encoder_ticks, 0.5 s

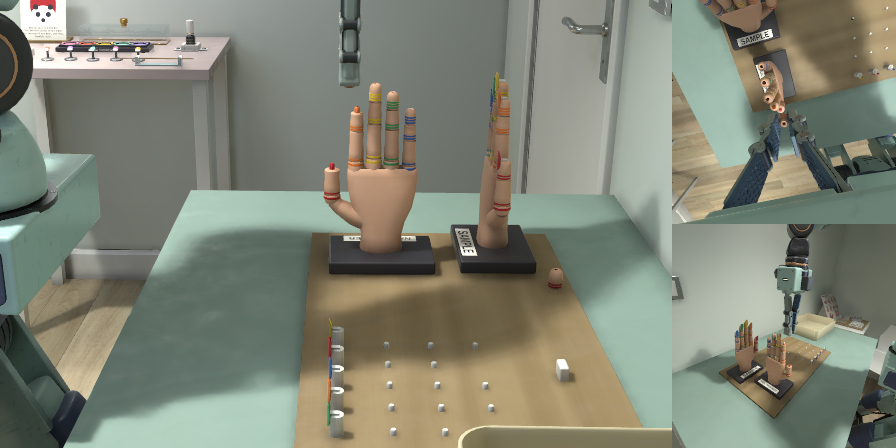R joints -38 18 4 98 -1 64 38, 386 310 279, 0 0 -100, 7 -100 0, 14. Torso joints 354. Base. Camera 456 -952 546, -6 93 -35, 100 7 0
1621,2251,2097,3164,2031,2779,2483,14,354,0,0,2048

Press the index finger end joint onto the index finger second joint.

1615,2274,2100,3114,2030,2805,2490,0,354,0,0,2048
